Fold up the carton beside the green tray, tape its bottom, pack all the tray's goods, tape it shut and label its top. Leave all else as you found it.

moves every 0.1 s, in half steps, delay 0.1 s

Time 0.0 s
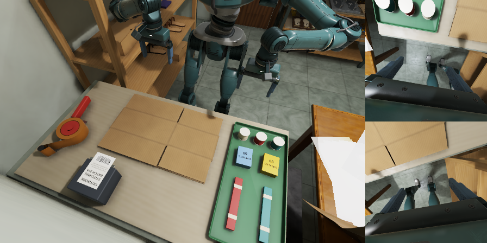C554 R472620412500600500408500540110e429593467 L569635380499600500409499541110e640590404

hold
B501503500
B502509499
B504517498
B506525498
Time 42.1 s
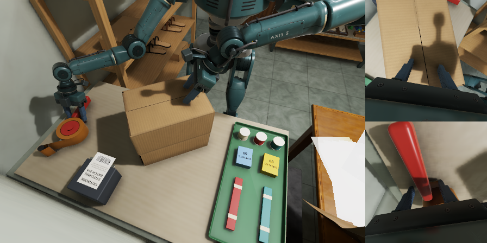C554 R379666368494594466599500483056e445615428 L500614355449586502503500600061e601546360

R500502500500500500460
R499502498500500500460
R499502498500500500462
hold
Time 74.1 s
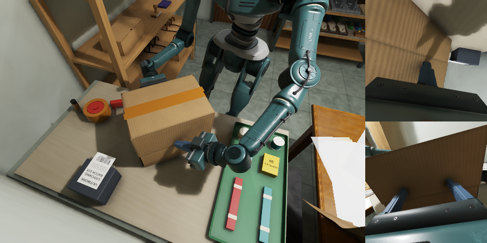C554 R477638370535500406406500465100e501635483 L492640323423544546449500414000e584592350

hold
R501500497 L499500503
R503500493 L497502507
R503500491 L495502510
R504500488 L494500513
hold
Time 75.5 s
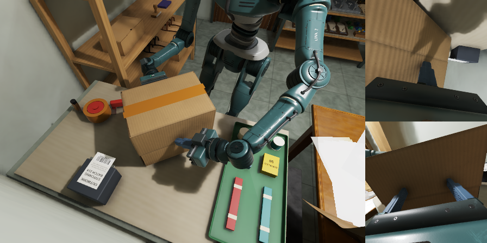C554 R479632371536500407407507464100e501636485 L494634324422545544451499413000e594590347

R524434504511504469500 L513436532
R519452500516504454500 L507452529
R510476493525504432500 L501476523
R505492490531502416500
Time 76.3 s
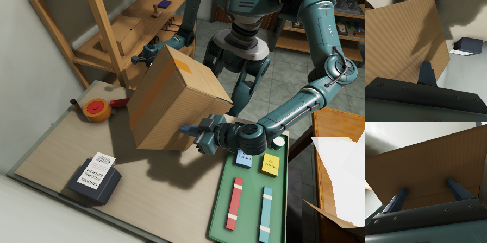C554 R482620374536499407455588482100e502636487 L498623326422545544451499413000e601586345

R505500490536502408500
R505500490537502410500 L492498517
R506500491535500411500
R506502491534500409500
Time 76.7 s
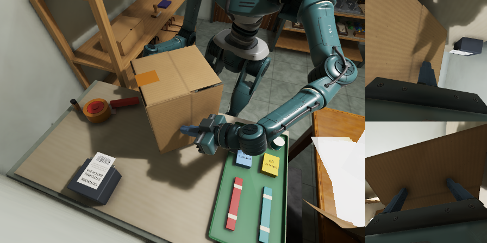C554 R482620373535500406519598507100e504636485 L498623326422545544451499413000e601586345

R505502490536500408500
R508500490536500408500
R508500490534500409500
R512522492528500425500 L496522519
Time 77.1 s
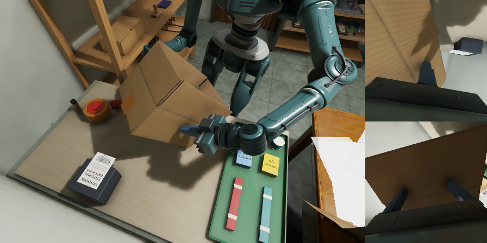C554 R482621373535500406574561528100e506637484 L498623326422545544451499413000e601586345

R517554496520500446500 L501552523
R519572500516500461500 L506572524503504501500
R522572500513500465500 L507574526
R522566500513500468500 L507568526
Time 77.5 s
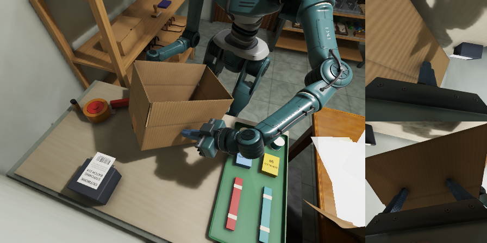C554 R484632375535500406591525534100e511637486 L499633327422545544451500413000e601592347

R521558499511500469500 L506560527
R517550496510500475500 L501550523
R512542492509500480500 L496544519
R508526490 L495528518
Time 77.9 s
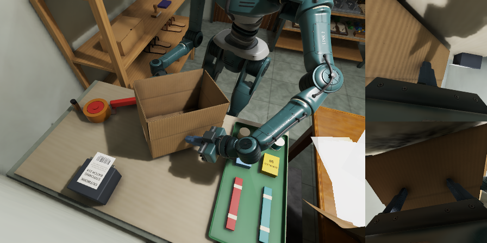C554 R486644376535500406594504535100e513638486 L502645329422545544451500413000e600597350

R507508488501500494500 L492512517
hold
hold
R499494510 L510486505
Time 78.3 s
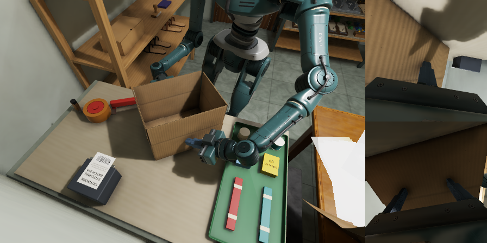C554 R486646376535499406594500535100e513638486 L502648329422545544451500413000e599598350

R494484528499496506460 L526468495497508502500
R496464527487482528460 L527454487472524504500
R504450517472468552460 L518446491445542507500
R505448508465460563460 L508438495431552511500
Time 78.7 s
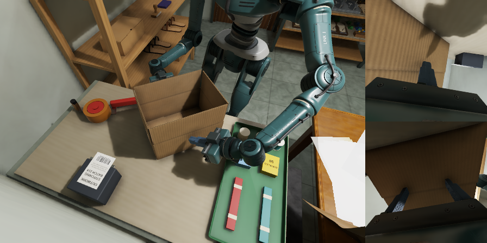C554 R486640381543499410589515542084e508637488 L506641328427549547441487421000e603592348

R507452507464458566460 L510434493428554511500
R507450510462458567460 L511438495430554510500e507446481
R507448510464458566460 L510444493432554509500e506448484
R505448511465458568460 L509444492432556509500
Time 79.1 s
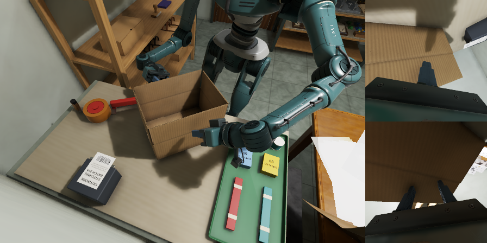C554 R487630382568504427555564554048e492633482 L508628327440568543420451466000e604582344

R504452509466458569460 L508440490432556509500
R504454509466458569465 L508438495433558507500
R501456509468458568500 L506440498433558507500
R498454508471458569500 L500444507434558505500
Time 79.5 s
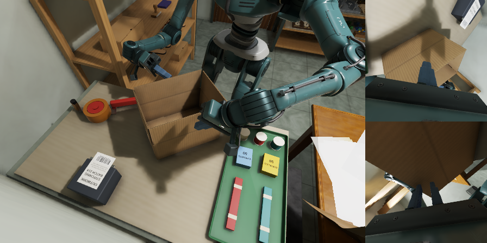C554 R488620384580526447498591542012e479625475 L510615326450582527422444528000e606573342

R497450507472458571500 L492450522436560504500
R498452504474458570500 L485472543436562501500e498472497
R499458498476458570500e443432470 L479494559437562498500
R506466484480458572500e447424463 L473506565437562495500
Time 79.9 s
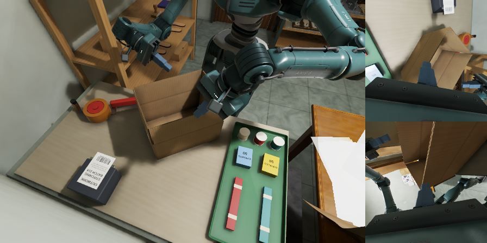C554 R488610386573557462443581515000e467612468 L508607332456589506449469580000e605568341

R512474471483460573500e455414456 L473508558443558496500
R519488459488460574500e473416444 L484506534465536497500
R522502453491460575500 L496504512487514499500
R525514446497462576500
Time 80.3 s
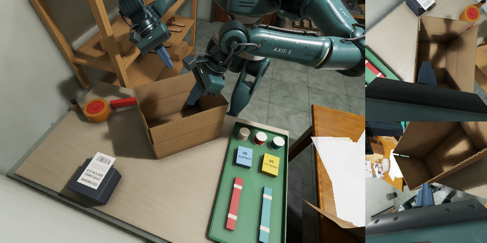C554 R490606379542586473409539484000e461595457 L504608341457590490478501598000e602567341

R521514448500466574500
R513508468502480547500
R504502488501492516500
hold
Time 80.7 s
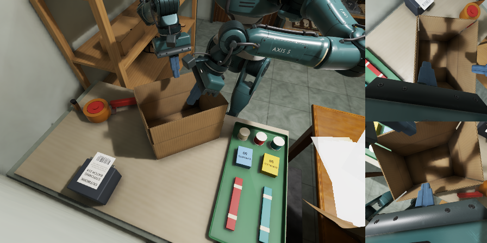C554 R494608370508597478406500465000e465586446 L504608341457590491479500598000e602567341

R500500500499500498500
R502508503 L502506499
R501546513 L511544495500498500500
R499580527500498500500 L518580488500496500500
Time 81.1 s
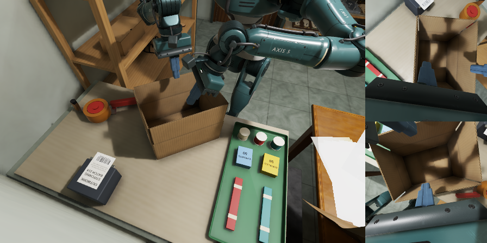C554 R494610371508597477406500465000e464589448 L504609341457590491479500598000e603568341

R492570539500496500500 L521570474
R487534546 L522534460500498500500
R482512550 L520510454
R483510547 L521512455
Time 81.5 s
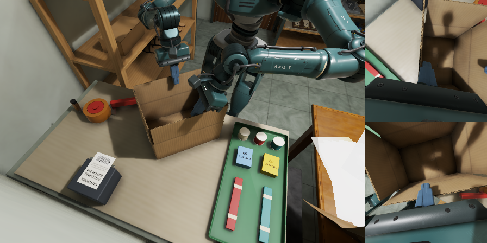C554 R492621379509597477407500463000e461596458 L508620335457590490477500597000e608572342

R488508529 L515510469
R495504508 L507506488
R510498467 L491498527
R522484438 L478484557
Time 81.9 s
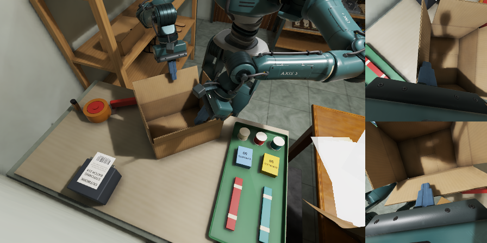C554 R491622383509597477407500463000e460596459 L509621332457590490477500597000e608572342

R521444451 L481448548e478474495
R510410479e494430461 L490410521
R502430499e483440485 L499428506
R500472500
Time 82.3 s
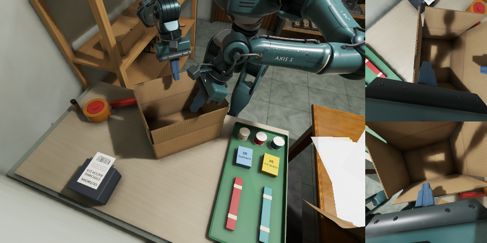C554 R494609375509597477407500463000e461586450 L507609339457590489477500597000e605566341

hold
hold
R452498493496500498540 L537500457502482499540
R405498485491500497540 L575500413503464498540
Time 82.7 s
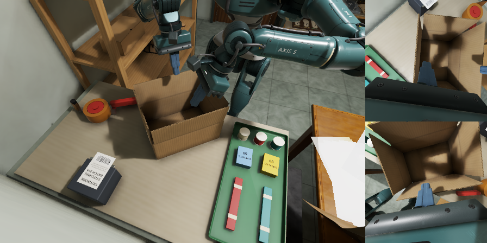C554 R493608375509597477407500463000e460585451 L507608339458590490476500597000e607566341

R381498482488502496540 L594500391502456496540
R384496482488500496540 L594504394504456495535
R381494482488500496540 L593512397504454495500
R384496482490500495540 L591524398502454496500
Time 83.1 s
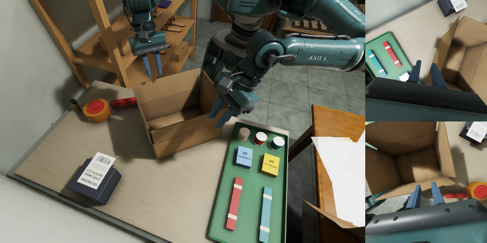C554 R469607371512594470407500463035e455583457 L526608317465592480447499584035e620566343

R385498481491500497540 L587540403502458496500e534498509
R394496483489500498540 L582554406502462496500
R431496490493502500540 L577570412501464497500
R476498496497502499540 L572582420501468497500
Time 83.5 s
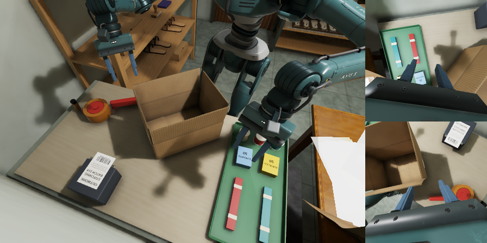C554 R446607368515592463407501463071e454579457 L544618296475593472424499565048e626567345

R499500498498500501534 L571590426501468497500
L568592428501470497500
R500502500501500502500 L565596427502470496500
L559588433502472499500
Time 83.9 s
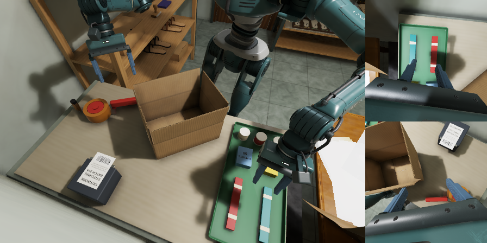C554 R444607367515591462407500463107e454579457 L559637280484594469411500546048e624574345

L538556459500482500500
hold
L498500501
L497498502499500498500
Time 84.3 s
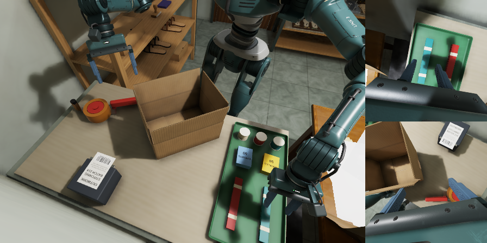C554 R445607367515592463407500464110e454579457 L565647273487594468407500535048e621577345

hold
hold
L500500500
Le494484494
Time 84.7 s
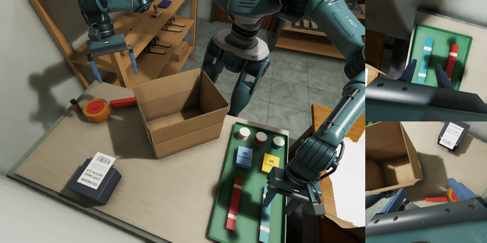C554 R445607367515592463407500464110e454579457 L565647273488594468406500535048e621576345

Le493474493
L497500499501500502500e495472496
Le495478496
L500500500e491472494
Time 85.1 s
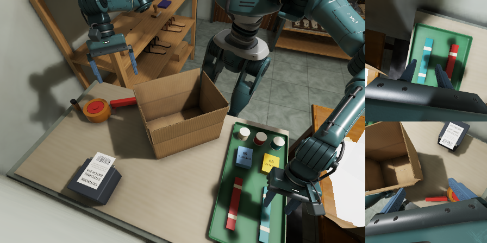C554 R445607367515592463407500463110e454579457 L565647273488594468406500535048e620571344

Le492474495
Le490474495
Le491476497
R500500500 Le487476494
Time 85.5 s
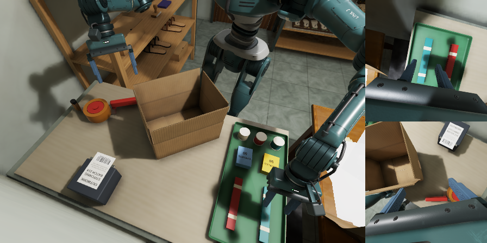C554 R445607367515592463407500464110e454579457 L565647273488594468407500535048e618566343

hold
hold
hold
L502550499500498500500
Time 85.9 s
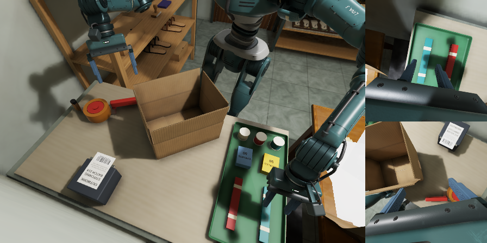C554 R445607367515592463407500464110e454579457 L565647273488594468407500535048e617564342

L503596498
L502602499500498500500
L502572499498498501496
L500536500
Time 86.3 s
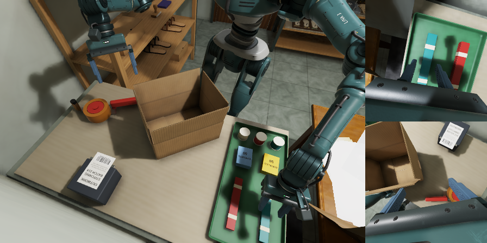C554 R445607367515592463407500464110e454579457 L565664273488594468406500534048e610574343

L500512500499500498496
L500500500499500498496
L500498500500500500496
L502498499500500500496
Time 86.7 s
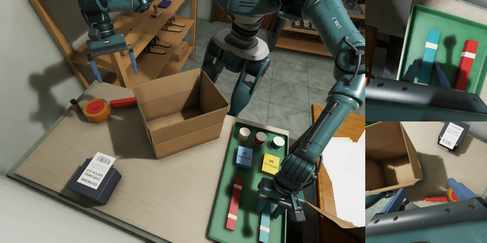C554 R445607367515592463407500464110e454579457 L565667273489594467406500534037e609575343

L500500500500500500496
L500502500500500500496
L500500500500500500496
L500500500500500500496
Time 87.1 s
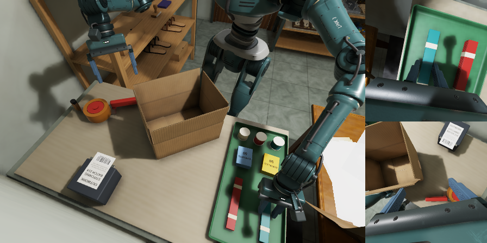C554 R445607367515592463407500464110e454579457 L565667273488594468406500534029e609575343

L500500500500500500496
L500500500500500500496
hold
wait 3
L496446505e517458494
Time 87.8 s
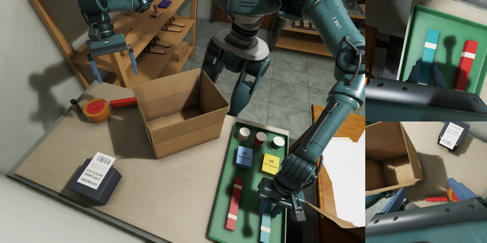C554 R445607367515592463407500464110e454579457 L565666273488594467406500534027e609575343

L487394513500502500500
L467376533499510498500
L447392554498518497500
L433402562497522495500
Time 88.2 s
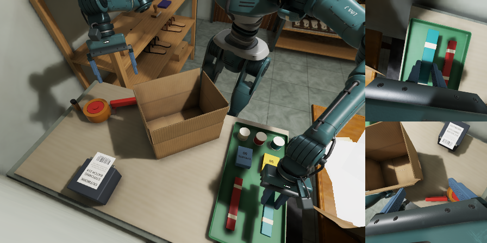C554 R445607367515592463407500463110e454579457 L559644279487594467408502540027e618561343

L430404565497522495500e507452503
L428404566497522495500e497454502
L429404567495522496500e489454502
L426412569495522496500
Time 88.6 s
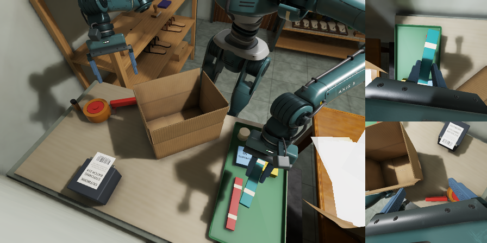C554 R445607367515592463407500463110e454579457 L545624293485593466416507554027e618552343

L421418573497524495500
L417430578496526493500
L411442584494528494500e445464500
L407460589494530494500e435464502
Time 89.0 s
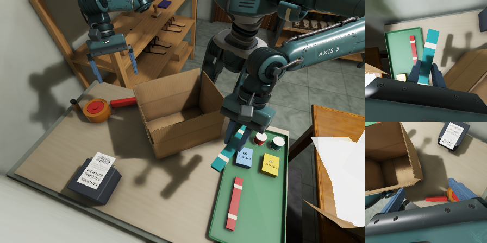C554 R445607367515592463407500464110e454579457 L527609309483592465428513568027e610544343

L404474591494532494500
L402486592493532493500
L403494594495532492500e409484511
L403498594496532493500e407484518
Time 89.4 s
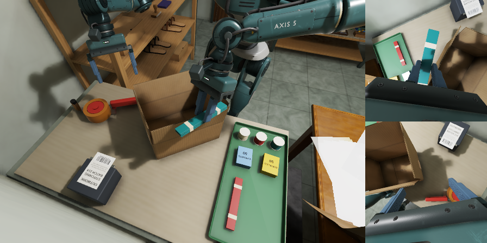C554 R445607367515592463407500464110e454579457 L507605329480592465447520582027e592539345

L407506589494530494500e407492522
L424542571495524496500e419512519
L448584548496516498500
L476616522
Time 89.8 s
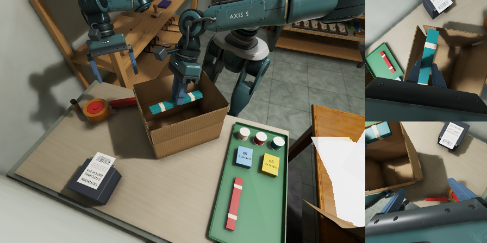C554 R445607367515592463407500464110e454579457 L491614345477591466463524590027e575542349

L494628506
L501634497e476570499
L501634497500502500500e474568505
L500634500e472574508
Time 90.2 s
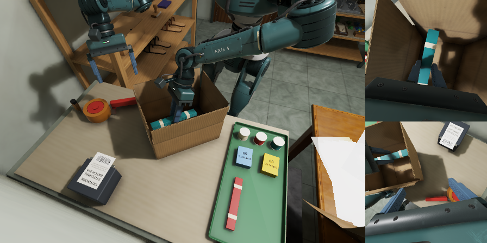C554 R445607367515592463407500464110e454579457 L490641345477591466464524590027e568556349

L502628499e477576512
L502602499e478566514
L502568499498500501510e484542513
L502534499498500501508e494522506
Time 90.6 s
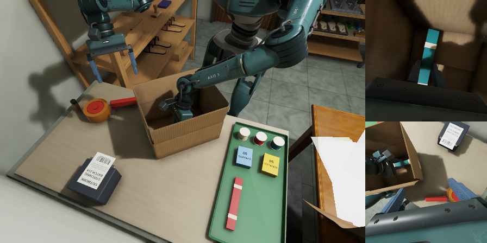C554 R445607367515592463407500463110e454579457 L490663345477591466464524590030e563570352

L500510500500500500500
hold
hold
hold
L502448499
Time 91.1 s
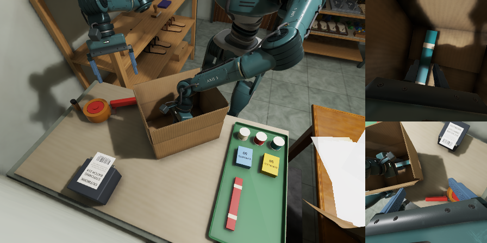C554 R445607367515592463407500464110e454579457 L490664345477591466464525590035e563570352

L500396500
Re500500500 L499364498e527416483
L501366502e528416489
L500366500e527422494
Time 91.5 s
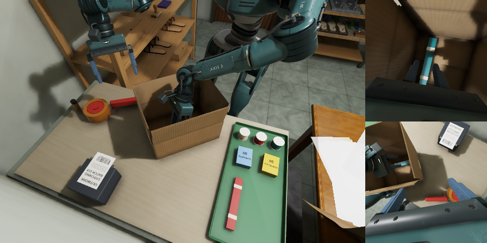C554 R445607367515592463407500464110e454579457 L490644345477591466464525590035e569555349

L500368500e529428498
L501368497e527432501
L508378490501496502513e532440501
L533414459505484504500e548460493
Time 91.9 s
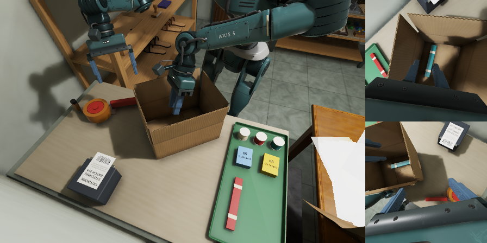C554 R445606367515592463407500464110e454579457 L491616345477591466464525590037e575541348

L561452425506470506500
L578486404507464507500
L582504399508462509500
L581520400508460509500e568520484
